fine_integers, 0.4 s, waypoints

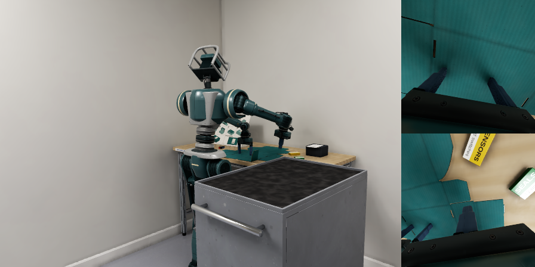R 544 -220 78, 0 18 -98, 0 -98 -18, 0. L 456 33 15, 0 0 -100, 0 -100 0, 96. Base. Camera -1516 -1424 533, 71 69 -14, 70 -72 -3
54415,-22013,7780,-29618,-4,35,0,45554,3263,1473,-31411,66,-3,9558,0,0,0

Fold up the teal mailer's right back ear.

55908,-23502,2206,-31381,113,-56,0,45550,3248,-308,-31293,-31,1,9630,-22,6,0
